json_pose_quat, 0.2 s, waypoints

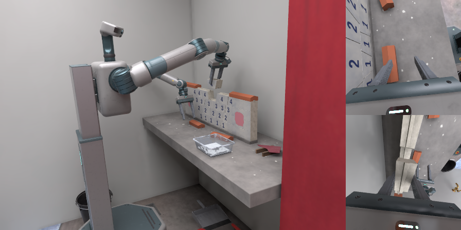R 773 38 332, 0 41 -91, -100 0 0, 49. L 617 152 74, -1 -41 -91, -100 2 0, 74. Base. Camera -245 -1559 592, 38 89 -25, 91 -41 -6
{"right": {"position": [0.773, 0.038, 0.332], "rotation": [0.149, -0.693, 0.690, 0.148], "gripper": 0.049}, "left": {"position": [0.617, 0.152, 0.074], "rotation": [0.151, 0.686, -0.696, 0.148], "gripper": 0.074}, "base": [0.000, 0.000, 0.000]}

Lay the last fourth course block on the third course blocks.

{"right": {"position": [0.775, 0.037, 0.323], "rotation": [0.151, -0.693, 0.690, 0.146], "gripper": 0.039}, "left": {"position": [0.616, 0.151, 0.075], "rotation": [0.150, 0.686, -0.697, 0.148]}}
